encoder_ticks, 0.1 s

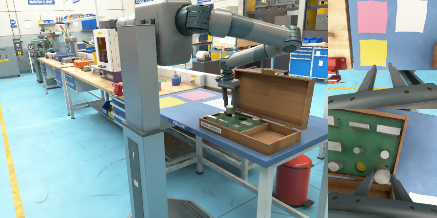R joints 77 26 -119 128 49 -74 113, 412 -95 96, 15 1 -99, 0 100 1, 55. L joints 99 89 -90 137 -83 96 -123, 361 440 367, 0 0 -100, 15 -99 0, 41. Torso joints 917. Base. Camera -699 -1171 566, 50 81 -30, 84 -53 -5
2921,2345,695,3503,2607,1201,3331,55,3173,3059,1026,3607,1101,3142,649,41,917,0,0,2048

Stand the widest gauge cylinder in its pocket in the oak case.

2914,2345,692,3498,2598,1204,3331,45,3173,3059,1026,3608,1101,3142,650,41,917,0,0,2048
